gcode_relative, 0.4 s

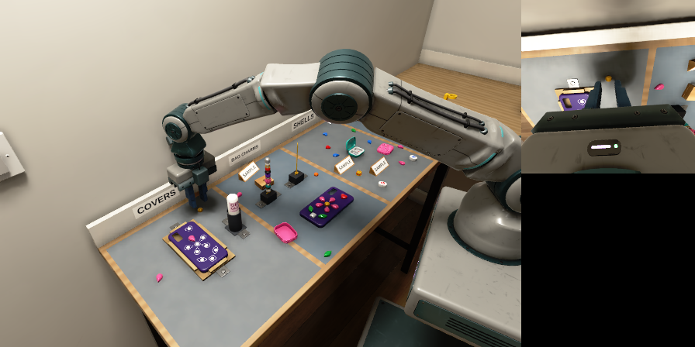R 699 210 42, 0 1 -100, -23 -97 -1, 24. Base. Camera 205 657 611, 44 -66 -61, -85 -53 -4

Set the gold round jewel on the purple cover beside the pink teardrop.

G91 G1 X1.3 Y-2.4 Z-13.4
